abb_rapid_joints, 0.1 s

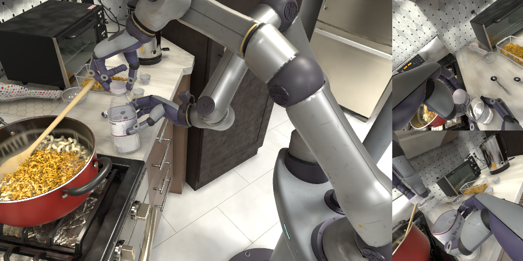R joints -31 36 114 62 -65 31, 592 -104 89, 88 33 -35, 35 -94 1, 62, tips 17 9 137, 26 88 138, 6 87 138, -15 85 134. L joints -45 52 46 -41 68 47, 605 -97 209, 2 -1 -100, -100 4 -2, 34, tips 15 -25 137, 25 -76 138, 6 -77 138, -11 -28 70. Camera 432 522 579, -3 -77 -64, -100 0 6
T_ROB_R: MoveAbsJ [-31.0,35.6,114.4,61.5,-64.6,31.3], vmax, fine, tool0;
T_ROB_R: g_MoveTo 62.2;
T_ROB_R: Set_thumb [17.0,8.7,137.0];
T_ROB_R: Set_index [25.8,87.8,138.4];
T_ROB_R: Set_middle [5.5,87.0,138.1];
T_ROB_R: Set_ring [-14.8,85.1,133.9];
T_ROB_L: MoveAbsJ [-44.7,51.9,45.8,-40.6,68.3,46.7], vmax, fine, tool0;
T_ROB_L: g_MoveTo 34.5;
T_ROB_L: Set_thumb [15.2,-25.5,136.9];
T_ROB_L: Set_index [24.7,-76.2,137.7];
T_ROB_L: Set_middle [5.5,-76.6,137.9];
T_ROB_L: Set_ring [-11.0,-27.7,70.4];

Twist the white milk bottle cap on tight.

T_ROB_R: MoveAbsJ [-31.0,35.7,114.4,61.4,-64.6,31.3], vmax, fine, tool0;
T_ROB_R: g_MoveTo 47.3;
T_ROB_R: Set_thumb [15.9,17.5,136.8];
T_ROB_R: Set_index [26.8,83.3,137.7];
T_ROB_R: Set_middle [5.5,83.5,137.5];
T_ROB_R: Set_ring [-14.9,84.3,133.4];
T_ROB_L: MoveAbsJ [-44.9,53.9,41.6,-40.2,71.1,45.3], vmax, fine, tool0;
T_ROB_L: g_MoveTo 19.4;
T_ROB_L: Set_thumb [15.6,-39.7,133.9];
T_ROB_L: Set_index [24.7,-70.8,136.4];
T_ROB_L: Set_middle [5.5,-68.4,135.0];
T_ROB_L: Set_ring [-10.9,-27.7,71.1];
